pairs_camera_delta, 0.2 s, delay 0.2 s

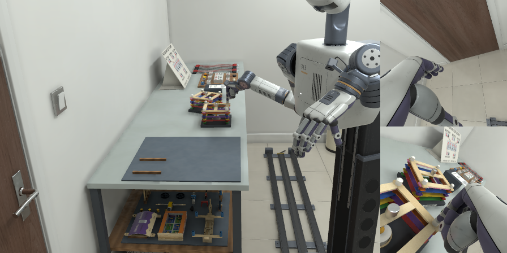R 210 -150 2112, -15 76 63, -30 -64 70, 0, tips 21 44 80, 17 51 126, 6 43 74, -10 40 66, -22 38 60. L 305 44 922, 5 93 37, 95 -16 26, 96, tips 15 12 123, 21 -106 124, 4 -106 125, -13 -107 122, -28 -104 102. Base. Camera 761, -6 -93 -37

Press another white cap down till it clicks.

R: position x=-5 y=+4 z=-40 rotation rx=-1.7 ry=-1.8 rz=-1.6 thumb thumb_x=+0 thumb_y=+0 thumb_z=+0 index index_x=+1 index_y=-5 index_z=-2 middle middle_x=+0 middle_y=+0 middle_z=+0 ring ring_x=+0 ring_y=+0 ring_z=+0 little little_x=+0 little_y=+0 little_z=+0 | L: position x=-2 y=-4 z=+3 rotation rx=-0.2 ry=+0.1 rz=-0.1 | base forward=+0 left=+0 turn_left=+0.0
